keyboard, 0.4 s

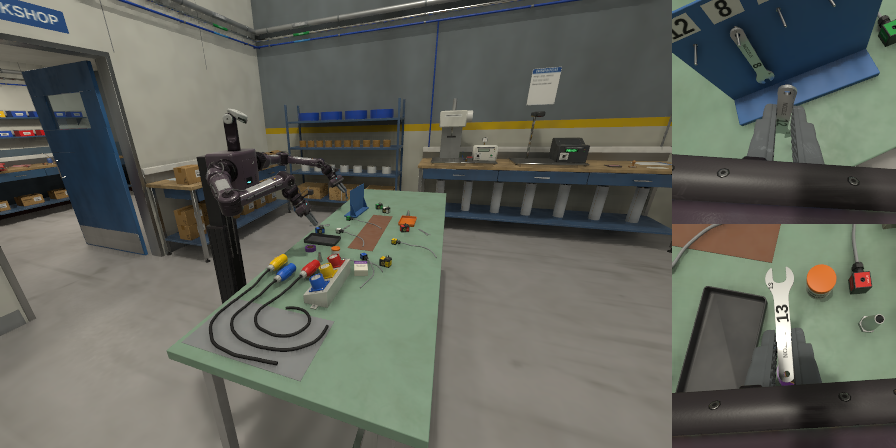R -126 499 1370, 57 82 -5, -9 0 -100, 13. L 46 501 2058, 61 69 -39, -72 27 -64, 13. Base. Camera 652, -1 35 94, 100 4 0

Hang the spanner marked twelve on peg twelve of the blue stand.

R> x13 L> d55 f11 w35 k14 q18 j5 x13
